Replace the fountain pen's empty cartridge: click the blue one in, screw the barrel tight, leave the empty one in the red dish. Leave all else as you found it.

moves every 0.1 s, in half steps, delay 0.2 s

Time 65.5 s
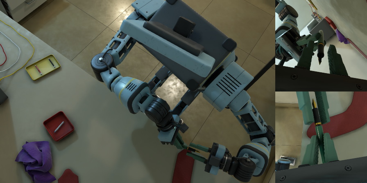C564 R566756316553575460458483411012e486735393 L573756313410518539485572433028e675781336

L500500500598482455500
L500500502598480457500
L500500500598480457500
L500500500598482457500
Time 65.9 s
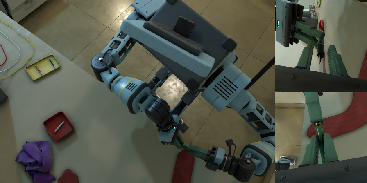C564 R566756316553575460458483411012e486735393 L573756313410518539520598501028e682769335

L500500500598482457500
L500500500598480457500
L500500500598482457500
L500500502598482457500
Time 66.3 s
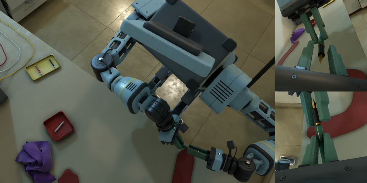C564 R566756316553575460458483411012e486735393 L573756313410518539541560568028e686759335

L500500500598480457500
L500500500598482457500
L500500500598482457500
L500502500598482457500
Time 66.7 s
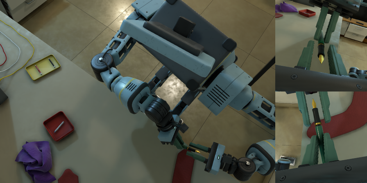C564 R566756316553575460458483411012e486735393 L573756313410517539536483592028e688750333

L500500500595482458500
L500500500586484462500
L500500500552490476500
L500500500518496492500
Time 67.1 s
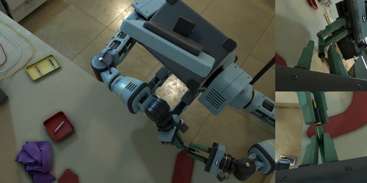C564 R566756316553575460458483411012e486735393 L573756313410517539509418556028e688743332

hold
hold
L500500500498500500471
hold
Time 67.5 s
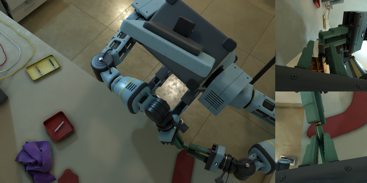C564 R566756316553575460458483411012e486735393 L573756313410517539501410543028e688742333

hold
hold
L500500500493502502500
L500500500463508517500e500504500
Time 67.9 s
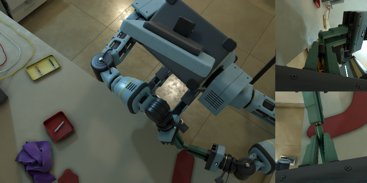C564 R566756316553575460458483411012e486735393 L573756313410518539501410543012e688742333

L500500500428514533500
L500500500407518540500
L500500500402518543500
L500500500402520545500
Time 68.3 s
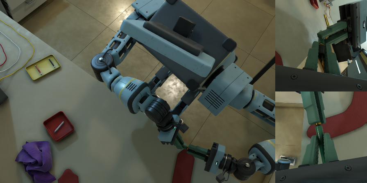C564 R566756316553575460458483411012e486735393 L573756313410518539518434572012e688746333

L500500500404518544500
L500500500402518543500
L500500500402518543500
L500500500402520543500
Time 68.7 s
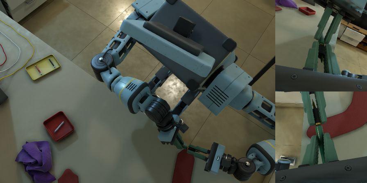C564 R566756316553575460458483411012e486735393 L573756313410517539541509591012e687755334

L500500500402520543500
L500500500402518543500
L500500500402518545500
L500500500402520543500
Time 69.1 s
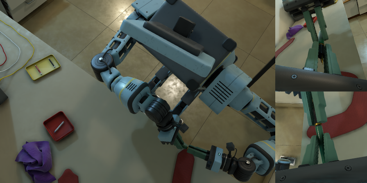C564 R566756316553575460457483411012e486735393 L573756313410518539537579549012e684765335

L500500498402520543500e477546502
L500500500402518545500
L500500500402518543500
L500500500402518543500
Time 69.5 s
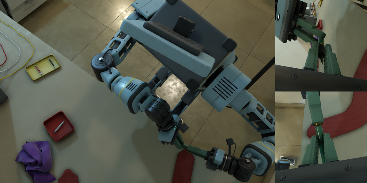C564 R566756316553575460457483411012e486735393 L573756313410518539508597476012e678776336

L500500498402520543500
L500500498402520543500
L500500498402518543500
L500500500404518544500
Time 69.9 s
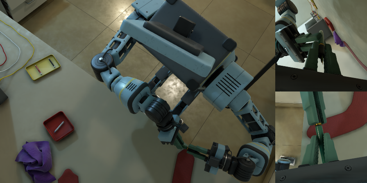C564 R566756316553575460457483411012e486735393 L573756313410518539474551418012e670787336

L500500500402520543500
L500500498400518543500
L500500498402518543500
L500500498402520543500
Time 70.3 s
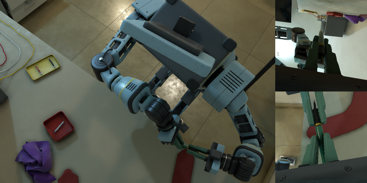C564 R566756316553575460457483411012e486735393 L573756313410518539457473414012e659797337

L500500498402518543500
L500500498402518543500
L500500498402518543500
L500500498400518543500
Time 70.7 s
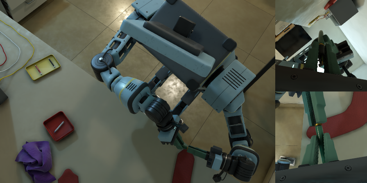C564 R566756316553575460457483411012e486735393 L573756314410517539468412466012e647804337

L502500499402518543500
L502500499405518542500
L500500498414516538500
L500500498447510524500
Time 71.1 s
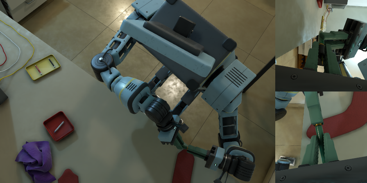C564 R566756316553575460457483411012e486735392 L573756314410517540500408539012e635808336

L500500498482502508500
hold
hold
L502500499500498500516
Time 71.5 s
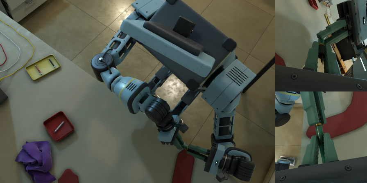C564 R566756316553575460457483411012e486735393 L573756314410517540515427567012e631809336

hold
hold
hold
L500500500521496491500
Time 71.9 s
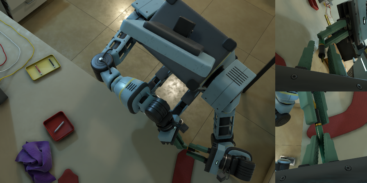C564 R566756316553575460458483411012e486735393 L573756313410517539515427567028e632809336

L500500500558490474500
L500500500586484462500
L500500500595482458500
L500500502600480457500
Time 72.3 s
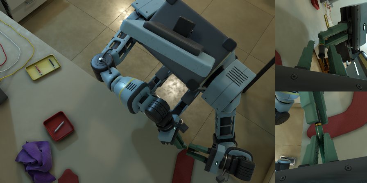C564 R566756316553575460458483411012e486735393 L573756313410518539501410543028e638807336

L500498500600480457500
L500500500597482459500
L500500500599482459500
L500500500600480457500
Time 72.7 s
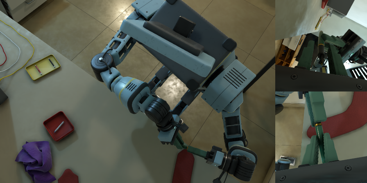C564 R566756316553575460458483411012e486735393 L573756313410518539469410470028e650802337

L500500500598480457500
L501500502598482457500
L500500500598482457500
L500500500600480457500
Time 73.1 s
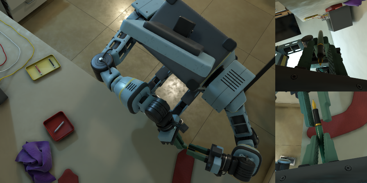C564 R566756316553575460458483411012e486735393 L573756313410518539457469415028e662795337

L500500500600480457500
L500500500598482457500
L500500500598482457500
L500500500598480457500
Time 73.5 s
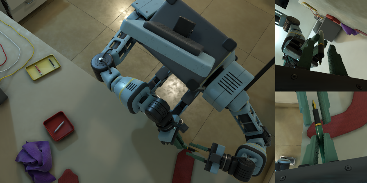C564 R566756316553575460458483411012e486735393 L573756313410517539473548417028e672785336

L500500500598480457500
L500500500600482457500
L500500500600482457500
L500500500598482457500
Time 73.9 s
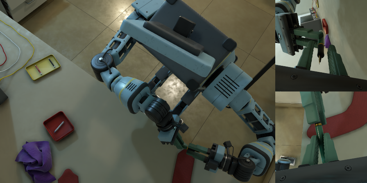C564 R566756316553575460458483411012e486735393 L573756313410517539506596472028e680774336

L500500502598482455500
L500500500598482455500
L500500500598480457500
L500500500598480457500
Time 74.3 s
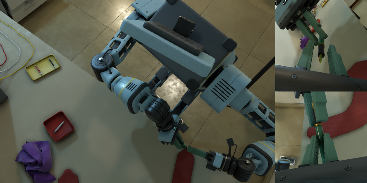C564 R566756316553575460458483411012e486735393 L573756313410517540536581547028e684762334

L500500502598482457500
L500500500598482457500
L500500500596482456500
L500500500598482457500
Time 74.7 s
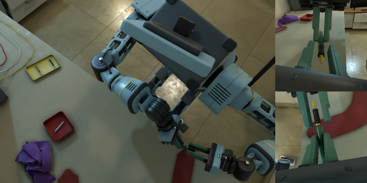C564 R566756316553575460458483411012e486735393 L573756314410517539542513590028e687753334

L500500500598482457500
L500500500596480456500
L500500500593482458500
L500500500572486469500
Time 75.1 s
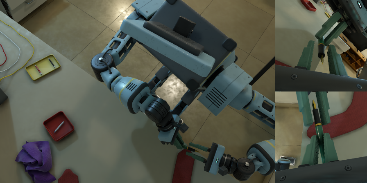C564 R566756316553575460458483411012e486735393 L573756313410518539520437575028e688745333

L500500500533494486500
hold
L500500500500500500500
hold
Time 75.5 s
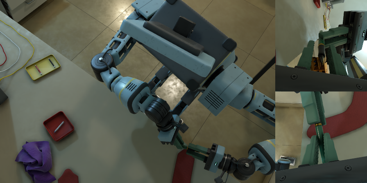C564 R566756316553575460458483411012e486735393 L573756313410518539501410543028e688742332

hold
L500500500500500502472
hold
hold
hold
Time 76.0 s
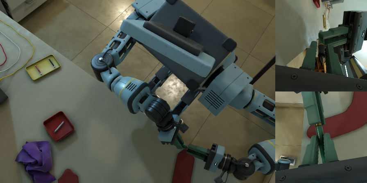C564 R566756316553575460458483411012e486735393 L573756313410517539502410543012e688742332

L500500500479504509500
L500500500442510524500
L500500500414516536500
L500500500405518542500e497530503
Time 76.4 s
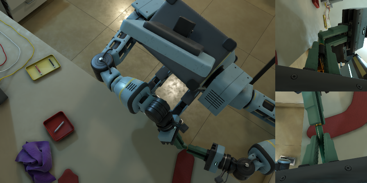C564 R566756316553575460458483411012e486735393 L573756313410517539511421560011e688744332

L500500500404518544500
L500500500402518543500
L500500498402518543500
L500500498402520543500
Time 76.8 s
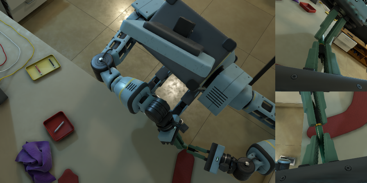C564 R566756316553575460458483411012e486735392 L573756314410518539538489592011e687752333

L500500500402520545500
L500500500402518545500
L502498500402518545500e488542507
L502498500402518543500
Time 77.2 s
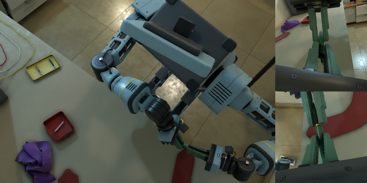C564 R566756316553575460458483411012e486735392 L573756313410518539541565564011e685761334

L500500500402518543500
L500500500402520545500
L500500498402520543500
L500500498402520543500
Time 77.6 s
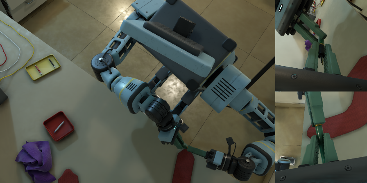C564 R566756316553575460458483411012e486735392 L573756314410518539517598494011e681772335

L500500500404520544500
L502500500402518543500
L502500500402518543500
L500500498402520543500
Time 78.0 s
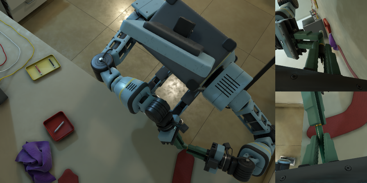C564 R566756316553575460458483411012e486735392 L572756314410518539483568428011e673783336

L500500498402520543500
L500500498402518543500
L502500499402518543500
L502500499402520543500
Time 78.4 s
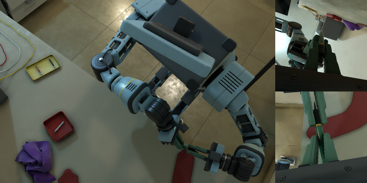C564 R566756316553575460457483411012e486735392 L572756314410518539459493409011e663794337

L500500498402518543500
L500500498400518543500
L500500498400518543500
L500500498402518543500
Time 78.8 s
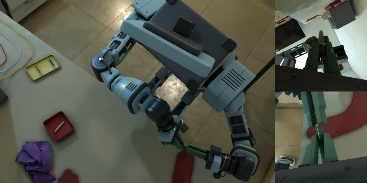C564 R566756316553575460458483411012e486735392 L572756314410518539463423449011e651802337

L502500499402518543500
L502500499400518543500
R500500502502500499500 L500500498402518543500
L500500498405518542500
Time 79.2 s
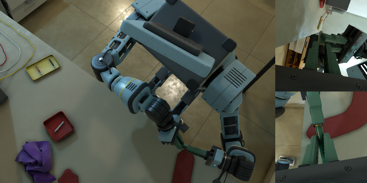C564 R566756316553575460458482411012e486735392 L572756314410518539490403522012e640807336

L502500500426514531500
L502500500465508514500
hold
hold
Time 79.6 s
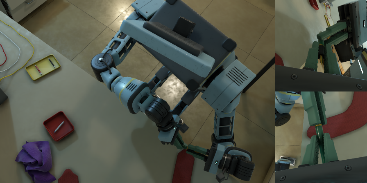C564 R566756316553575460458483411012e486735392 L572756314410517539514426566012e632809336

L502500500498500500518
hold
L500500500500500500500
hold
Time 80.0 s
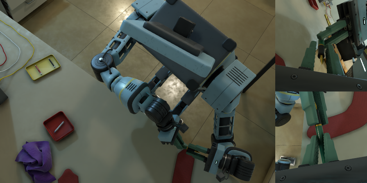C564 R566756316553575461457483411012e486735393 L572756314410518539515427567030e632809336

R498500501 L502500499
R479504509 L521496491
R461510517502502500500 L539492483
R458520518508510502500 L542492482
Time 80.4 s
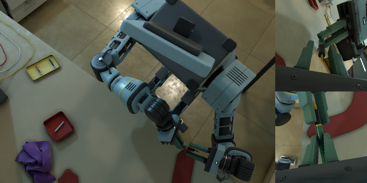C564 R563757318553575461457483411012e484736394 L576755312410517539515427566030e633808335

R465530518514520502500 L533494486
R478542515518528503500 L518498492
R487552509517530504500
R495556505517530504500
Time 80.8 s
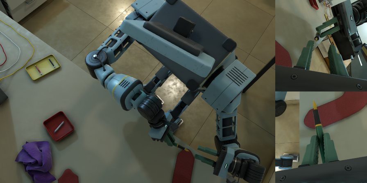C564 R556764321545580461443492418012e479737397 L581754310410517539515427566030e636807334

R497554503517532504500 L500498500
R499552504516532504500
R500548502512528503500 L500500500
R500546500508516502500
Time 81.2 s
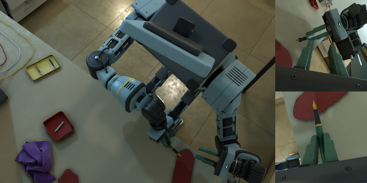C564 R555775322535585461427498431012e481737396 L581754310410518539515427566030e636806333

R500540500502506500500
R500530500
R500520502
hold
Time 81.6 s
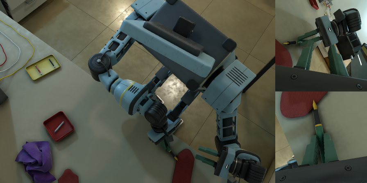C564 R555784322531587461422500437012e481741395 L581754310410518539515427566030e636806334

hold
R500506500502500500510
R500506500502500500509
hold
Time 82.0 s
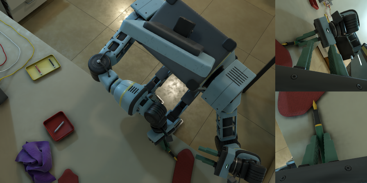C564 R556784322531586461422500437021e481741396 L581754310410518539515427566030e636806334

hold
R491486504
R479452517e478466515
R477426527500500500524
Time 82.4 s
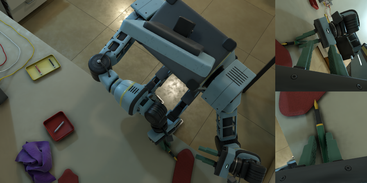C564 R555783322531587461422500437021e481741396 L581754310410517539515427566030e636807334

R479424526
R487446517
R496476507
hold
